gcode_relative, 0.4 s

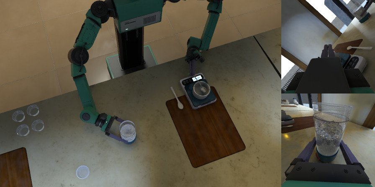R 653 -250 60, 65 72 -24, 74 -67 0, 74. L 469 168 127, 87 -46 17, -21 -68 -71, 2. Camera 1028 -317 1363, -40 14 -91, 33 94 0

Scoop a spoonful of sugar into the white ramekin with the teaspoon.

T1 G91 G1 X0.0 Y0.0 Z0.0 A0.0 B0.0 C0.0 S67.8
T2 G91 G1 X12.4 Y0.7 Z14.0 A-10.9 B8.1 C7.6 S0.3
